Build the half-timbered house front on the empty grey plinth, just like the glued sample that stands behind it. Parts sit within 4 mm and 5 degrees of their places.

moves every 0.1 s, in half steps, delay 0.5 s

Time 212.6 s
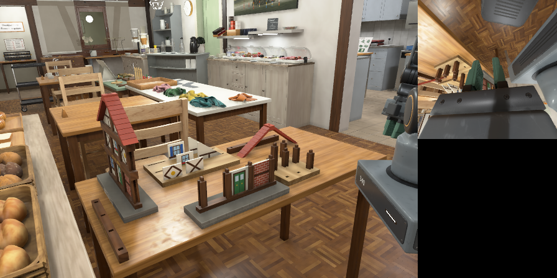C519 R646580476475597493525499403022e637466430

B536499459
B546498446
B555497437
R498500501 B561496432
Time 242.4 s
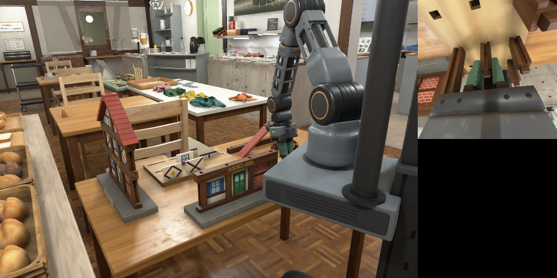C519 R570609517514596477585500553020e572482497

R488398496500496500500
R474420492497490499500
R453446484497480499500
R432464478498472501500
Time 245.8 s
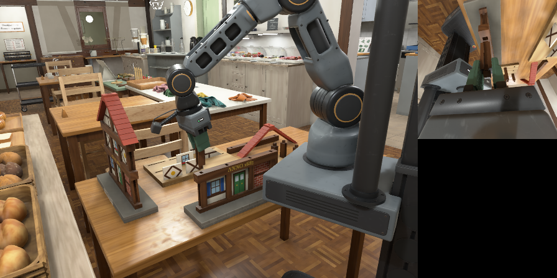C519 R491572444522596514447501585020e549474446

R500510500
R500510500
R500510500
R500510500
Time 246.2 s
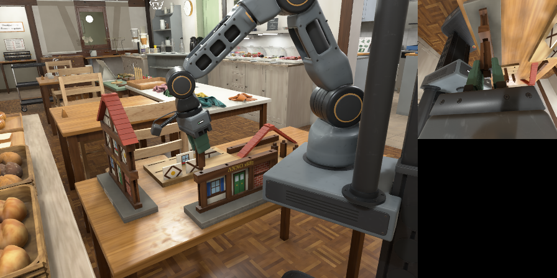C519 R491573444523596514447501585020e548475446

R500510500
R500510500
hold
R501502502
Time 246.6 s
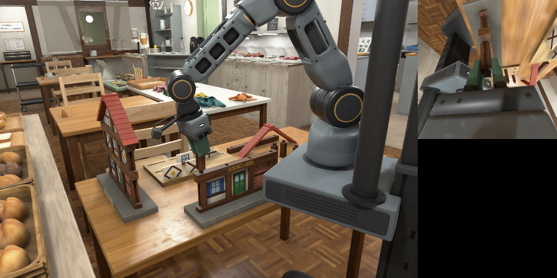C519 R491575444523596514447501585020e547475446

hold
hold
R500500500500500500517
hold
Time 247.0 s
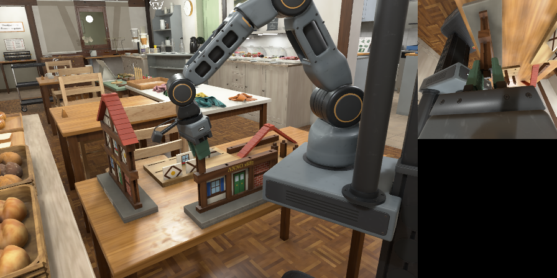C519 R491578444523596514447501585020e546476446

hold
hold
hold
hold
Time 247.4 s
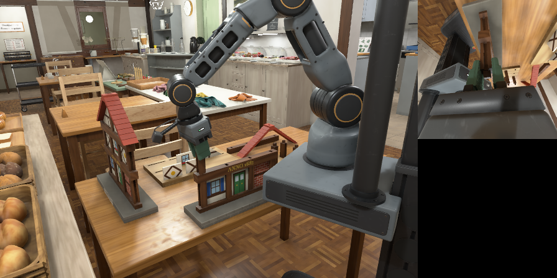C519 R491578444522597513447501585020e546476446

hold
hold
R500480500
R501458502
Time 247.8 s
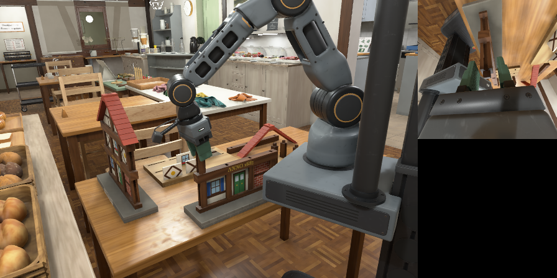C519 R491578444522597513447501585037e546476446

R504438507
R507432515500504500500
R514446535500512500500
R525468557500520500504
R537496581500528500500
R548514594501534502500
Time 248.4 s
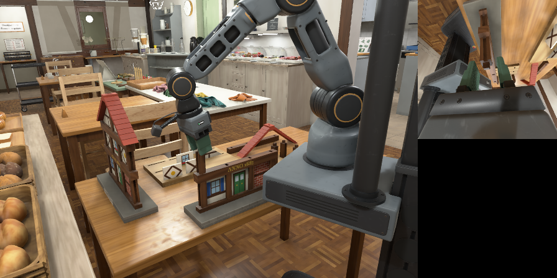C519 R491572445522597513447501585037e548475446

R556526601501538502500
R565528601499540503500
R572530598501542502500
R579530594501544502500
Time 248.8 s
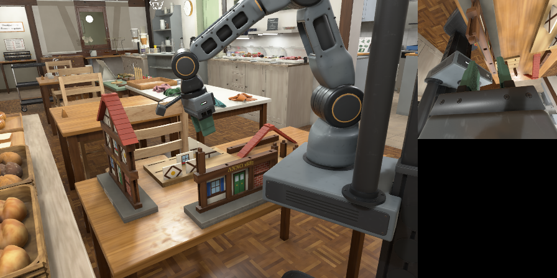C519 R495562454523597511456501590037e556471449

R586530588501546502500
R590530582501546502500
R598530573503546501500
R604532567503546501500
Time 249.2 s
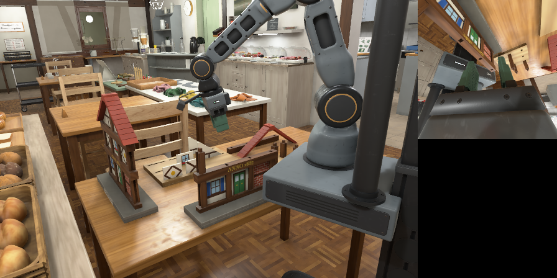C519 R508567475524597503484501599041e562469456

R609532557503546501500
R613532549503544501500
R617530542503544501500
R618530533503544501500
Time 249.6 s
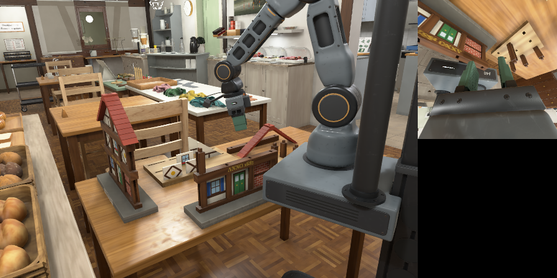C519 R526574494522598495518502598041e568468461

R621530523504542501500
R623528516504542501500
R617530510502538499500
R607536505502534499500
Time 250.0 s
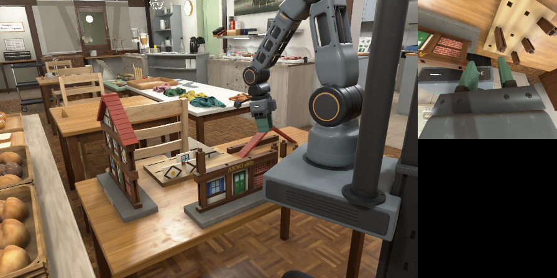C519 R550581506517598489549501587041e573468465

R581546503502526499500
R555550501501516497500
R527542500501508497500
R511528501
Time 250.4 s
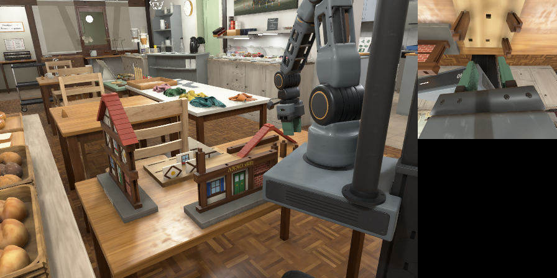C519 R576587510511598486574501567041e580468469

R502516499
R500508500
R500504500
hold
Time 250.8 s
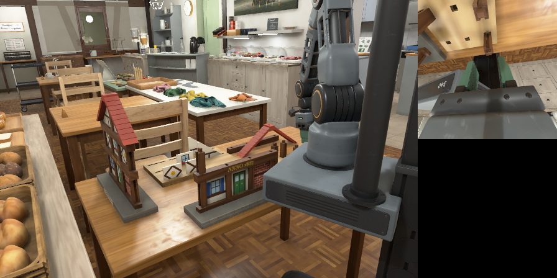C519 R591596511509598485584501554041e585471478

hold
hold
R500516500
R500532500
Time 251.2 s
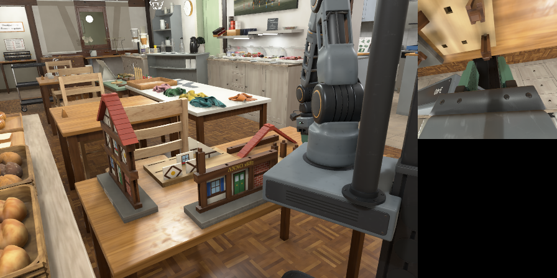C519 R591599510509598485585501553041e586472483

R498542501
R498542501
R500536500
R500526500500500500460
R500518500
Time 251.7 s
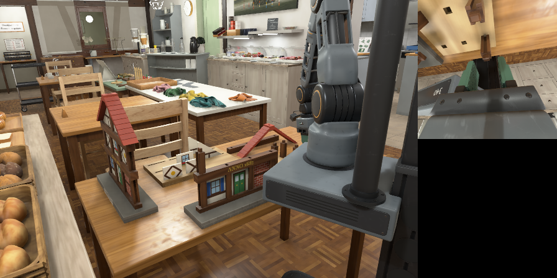C519 R592601510509599485585500553041e586473484

R500510500
R500504500
hold
R500500500
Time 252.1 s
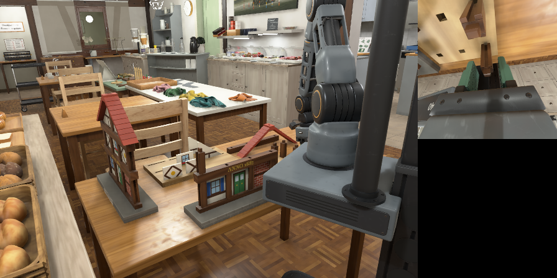C519 R591609510509598485584500554041e586478494

hold
hold
hold
R500482500
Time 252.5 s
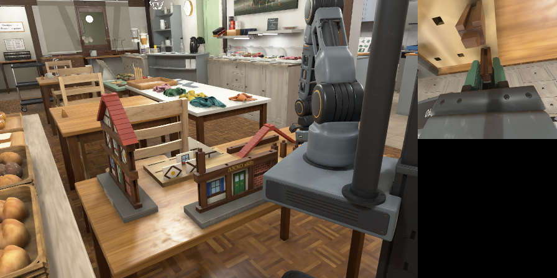C519 R591612510509598485585500553020e586480496

R500460500
R499432498
R499410498
R500396500
R499392498
R489402499498496501500
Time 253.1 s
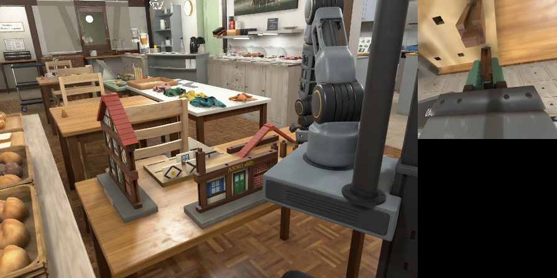C519 R591611510509598485585501553020e586479495

R475422500498490501500
R453446503499482498500
R431462502500474500500
R408478496498464501500
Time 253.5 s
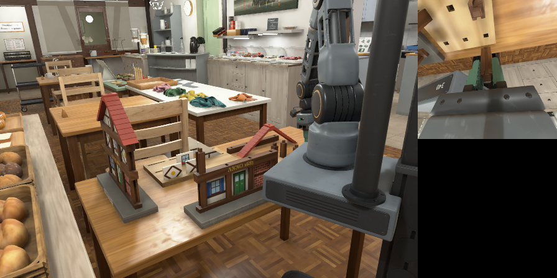C519 R591593510509599486585500553020e586470475

R391488489498456501500
R381494482500450500500
R382494473501448502500
R384494462499446503500
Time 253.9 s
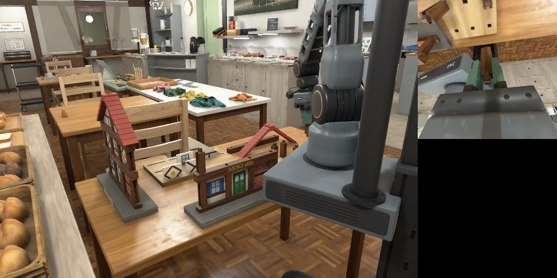C519 R586575511510598486580500559020e584466458

R388492453499446503500
R393492443499444503500
R398494432499444503500
R407494423498444501500
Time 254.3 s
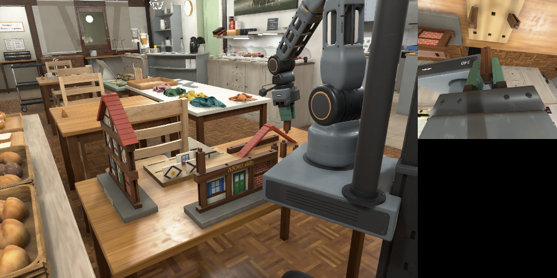C519 R564572508515598490559499581020e583466456

R416494416498446501500
R423494405498448501500
R427494400498448501500
R437496398498450501500
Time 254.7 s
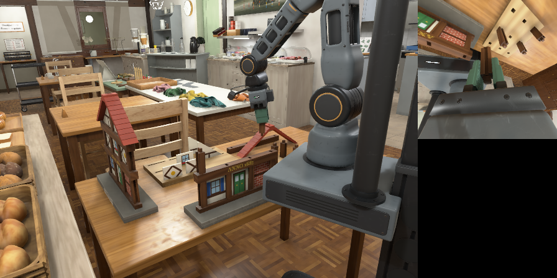C519 R541570499518598496522500598020e579466456

R449500401498454501500
R462514418498464501500
R474526441498476501500
R486528469498488501500
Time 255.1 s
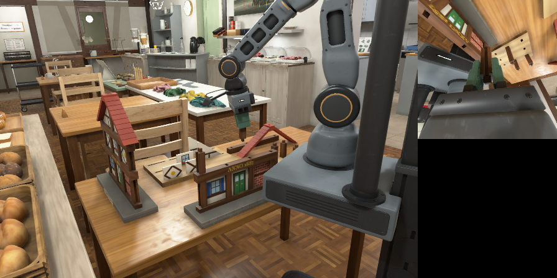C519 R522569481518598503482500598020e575466454

R494522487
R499514496
hold
R500502500
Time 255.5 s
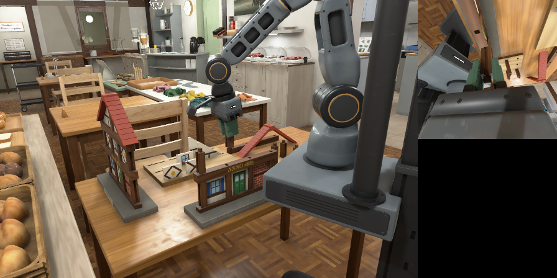C519 R511569461516598509451500587020e570467451

hold
hold
hold
R500502500
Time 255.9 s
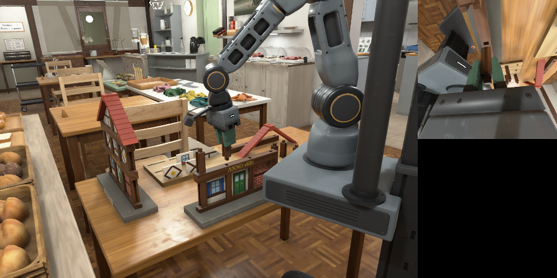C519 R510574456516598509447501585020e566468451

R500506500
R500510500
R500510500
R500510500
R500510500
R500510500
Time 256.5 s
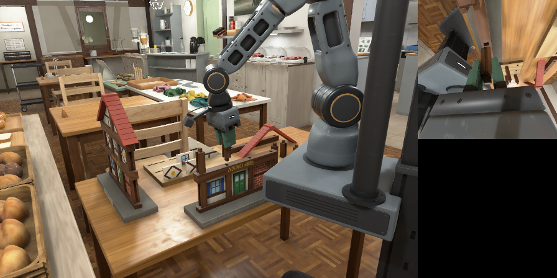C519 R510574456515598509447501585020e565468451

R500508500
R500510500
R500510500
R500510500
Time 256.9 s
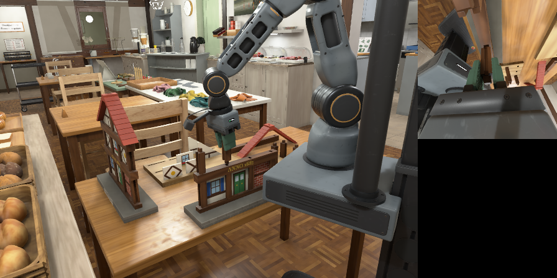C519 R510577456516598509447501585020e564468451

R500508500
R500508500
hold
hold
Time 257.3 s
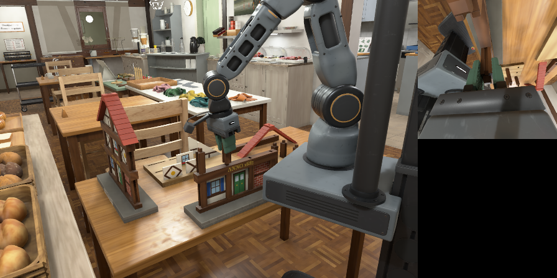C519 R510579456516598509447501585020e562469451

R500500500500498500516
hold
hold
hold
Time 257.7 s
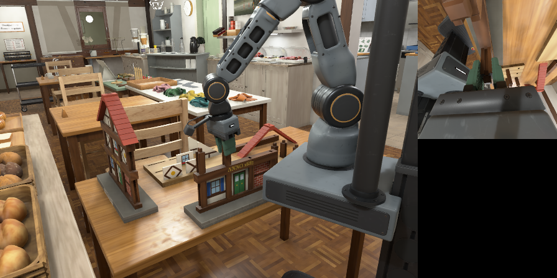C519 R510580456515598509447501585020e561469451

hold
hold
hold
hold
R501480502
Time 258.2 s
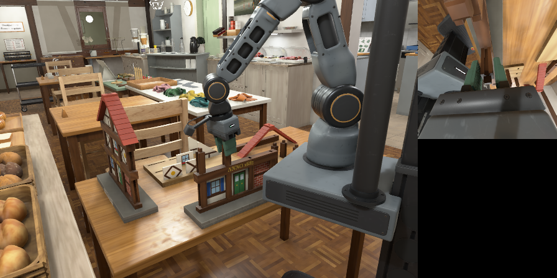C519 R510580456515598509446501584030e561469451

R501458502
R501436502500502500500
R502424506500504500500
R505432522500508500500
R507452542500514500504
R512482568501524497500
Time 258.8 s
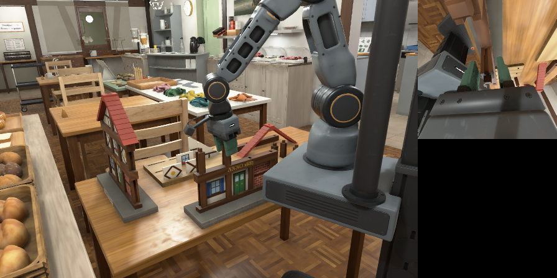C519 R510579456515598509446501584036e562469451

R519506589501534497500
R527522603501540497500
R536532610501546497500
R547536611501550497500
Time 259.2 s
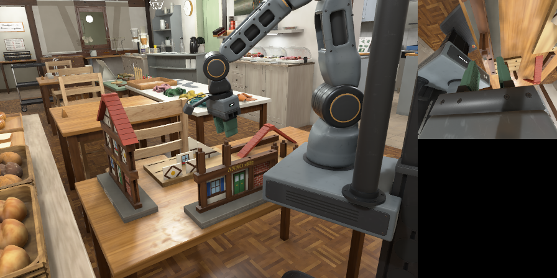C519 R510564458515598509449500586036e572466451

R554538607503550497500
R567540600503552495500
R574540591501552496500
R584540584501554497500
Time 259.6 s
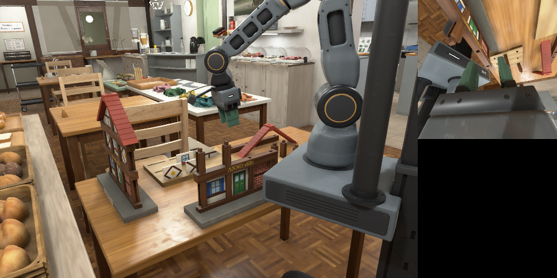C519 R514564476518598505470501595040e573466454

R592540575501554497500
R600540566501552496500
R605540556499550496500
R609538544499550498500
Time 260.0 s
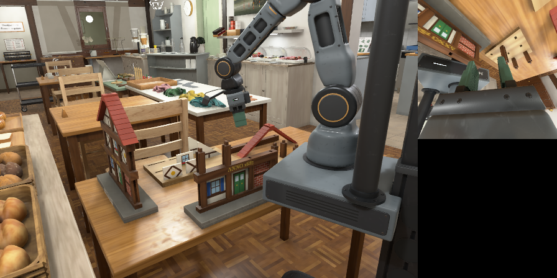C519 R525572498521598498507501600040e568468462

R613536537501550497500
R614538528501546496500
R607540520499542496500
R588546511499532498500
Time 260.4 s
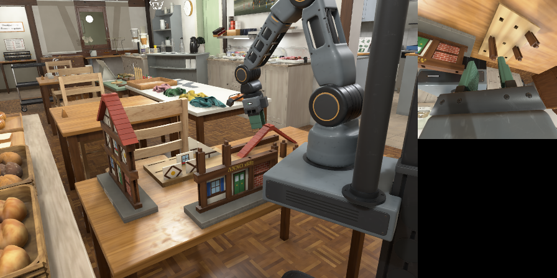C519 R544580515520597489545501589040e569470472

R561548507499520498500
R532540502499512498500
R513528502
R503516501
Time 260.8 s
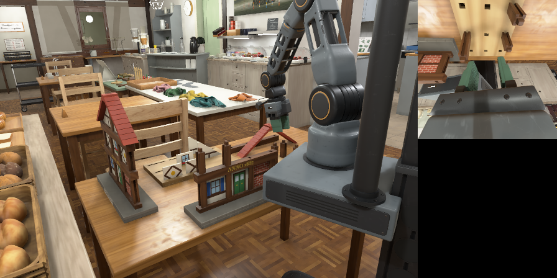C519 R568588523516597481573501568040e575473482

R500508500
hold
hold
hold
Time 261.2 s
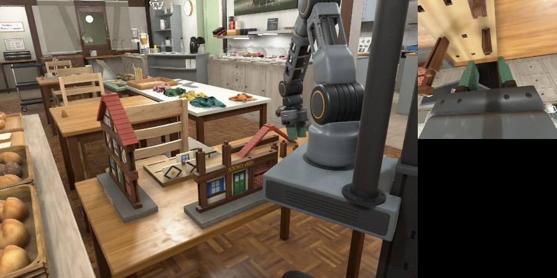C519 R582597525513597477584501554040e581477491

R500516500
R499534498
R500544500
R498544501
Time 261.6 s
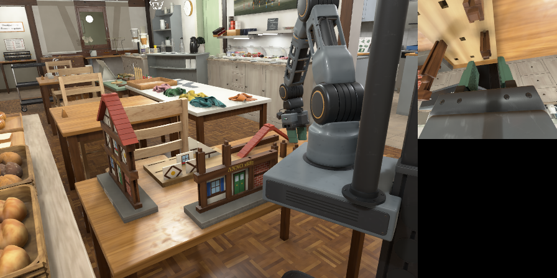C519 R582599525513597478584501553040e580478493

R500536500
R500526500500500500460
R500516500
R500510500
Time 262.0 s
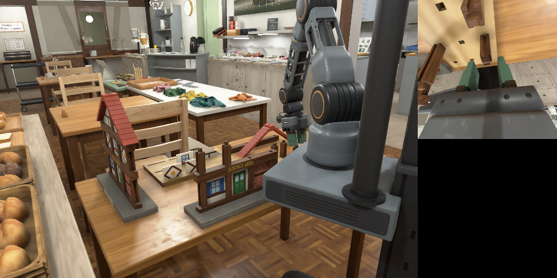C519 R582604525513597478584501554040e580480495

hold
hold
R500500500
hold
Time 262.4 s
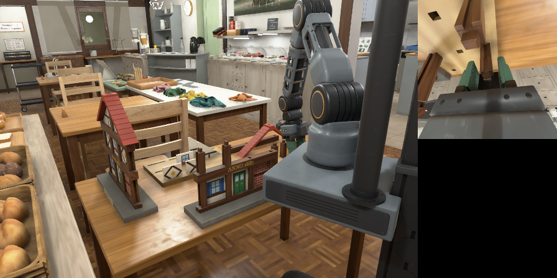C519 R582611525513596477585501553040e579485501

hold
hold
R500480500
R500456500
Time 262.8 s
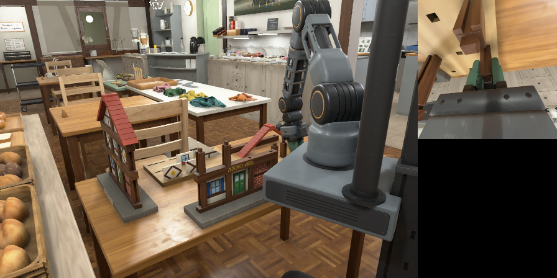C519 R582612525513597478584501553020e579485502

R499424498
R499402498
R499388498
R497388497499498498500
R482404491499490498500
R465426482500478500500
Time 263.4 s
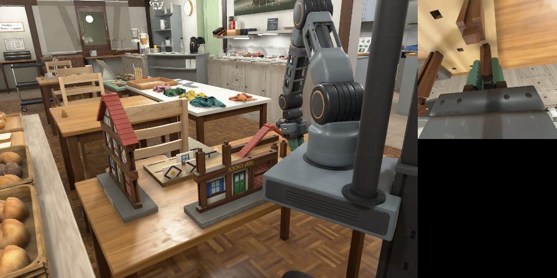C519 R582608525513597478585501553020e580482499

R442452471498464501500
R424472460498452501500
R414484450498446501500
R414488442500442500500
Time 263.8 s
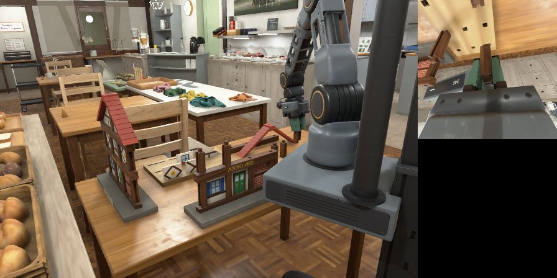C519 R582585524514597478584500554020e581472481

R416490435500438500500
R418490430498438501500
R425490426498438501500
R428490422499438503500
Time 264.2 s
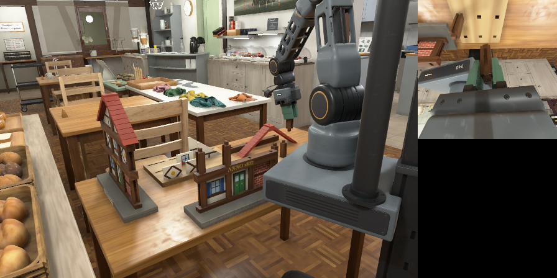C519 R571573519519597482568500573020e580467467

R433490417499438503500
R438490413498440501500
R445492409498438501500
R450494407498440501500
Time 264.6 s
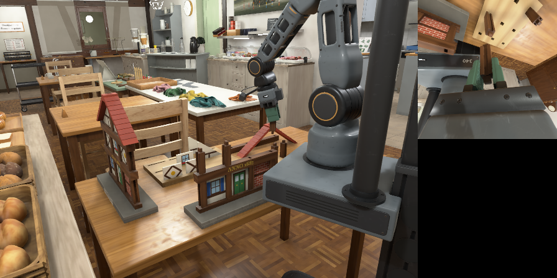C519 R553571505526596493530499595020e579466458

R461508418498450501500
R471524438498464501500
R484528465498480501500
R493524485498492501500
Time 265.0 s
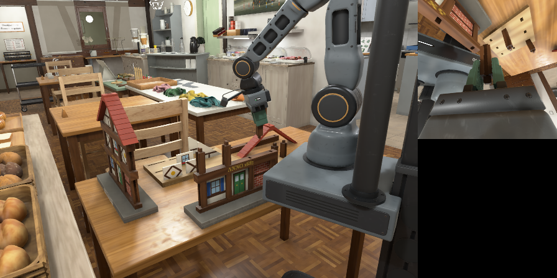C519 R538568487526596505484499599020e582465452

R498516494
R497508499
hold
R500502500500498500500
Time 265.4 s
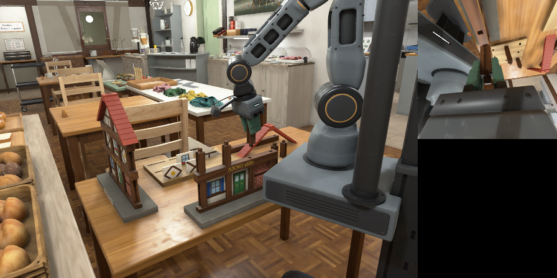C519 R530570471523596514450500587020e581465451

hold
R500500500500500500500
hold
R501504502
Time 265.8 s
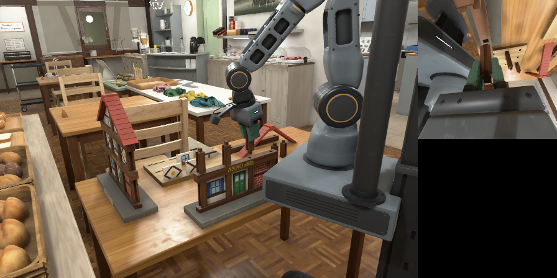C519 R529574468522597514447500585020e578466451

R501508502
R500510500
R500510500
R500510500
R500510500
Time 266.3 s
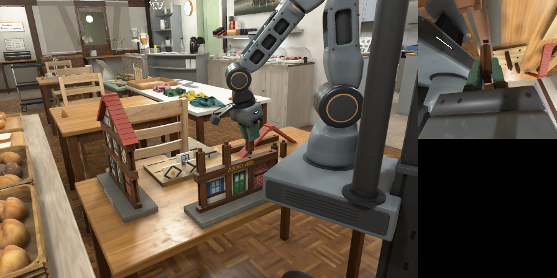C519 R529574468522597514446500584020e578466451

R500510500
R500510500
R501510502
R500510500
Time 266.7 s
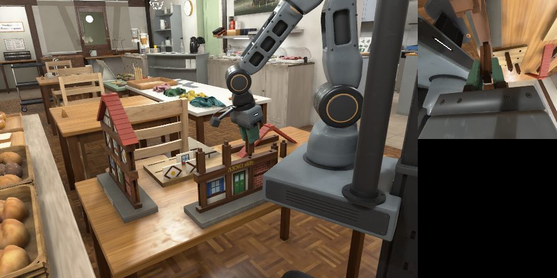C519 R529576468522597514446500584020e576466452

R500508500
R500508500
R500506500
hold
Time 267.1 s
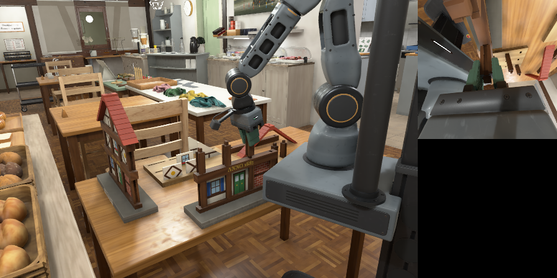C519 R529578469522597514446500584020e574466452

hold
R500500500500500500516
hold
hold
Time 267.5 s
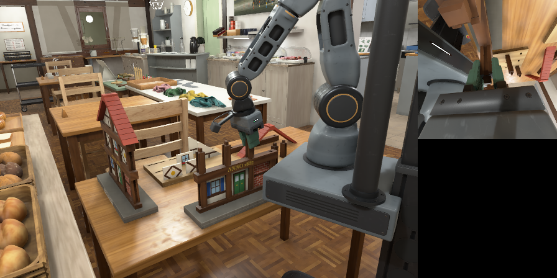C519 R529580469522597514446500584020e572466452

hold
hold
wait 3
R500482500
R500462500
